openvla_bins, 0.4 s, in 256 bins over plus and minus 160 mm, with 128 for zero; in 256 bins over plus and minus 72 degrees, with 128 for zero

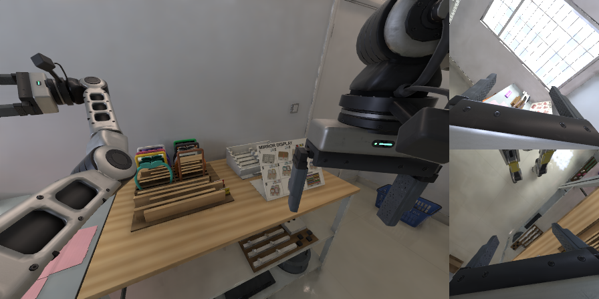R 163 83 214, 0 92 40, -98 -8 18, 110. L -527 -111 307, -73 29 -62, -60 -70 39, 110. Base. Head 11 23. Camera 565, 0 -92 -39

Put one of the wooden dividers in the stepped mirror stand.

128 128 128 128 128 128 255 129 152 144 133 136 115 255 128 128 128 128 128
